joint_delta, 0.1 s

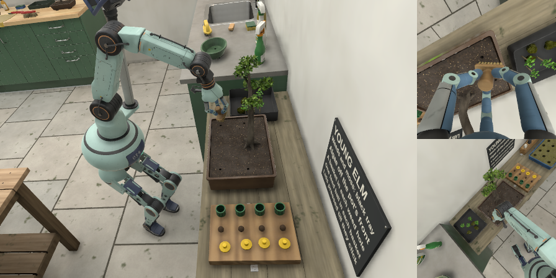R joints -14 11 94 7 55 -49, 484 154 175, 11 18 -98, 50 84 21, 20, tips 0 -17 146, 16 9 146, -16 9 147. Torso joints 160. Base. Camera 949 -704 911, -39 62 -68, 89 43 -12

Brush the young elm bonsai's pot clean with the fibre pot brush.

R590451589661458475485t500518490i477487485m523487485 B500500500
